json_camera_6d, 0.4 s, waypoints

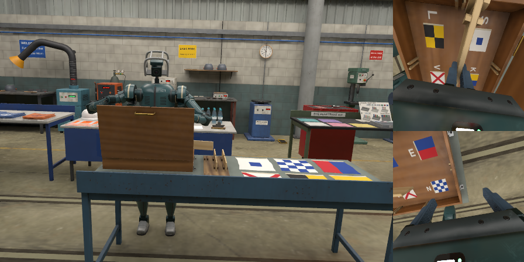R -629 -25 2174, -4 98 21, -100 -4 -1, 110. L -168 80 2125, -3 98 19, -16 18 -97, 9. Base. Camera 663, 3 -98 -20
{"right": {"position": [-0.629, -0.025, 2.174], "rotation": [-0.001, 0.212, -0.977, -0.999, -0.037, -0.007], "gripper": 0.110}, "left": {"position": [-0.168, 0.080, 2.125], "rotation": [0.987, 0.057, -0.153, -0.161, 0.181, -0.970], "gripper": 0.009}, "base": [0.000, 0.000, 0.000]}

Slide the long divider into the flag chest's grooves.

{"right": {"position": [-0.629, -0.025, 2.174], "rotation": [-0.001, 0.212, -0.977, -0.999, -0.035, -0.007], "gripper": 0.110}, "left": {"position": [-0.327, 0.100, 2.132], "rotation": [0.999, 0.040, -0.005, -0.012, 0.188, -0.982], "gripper": 0.000}, "base": [0.000, 0.000, 0.000]}
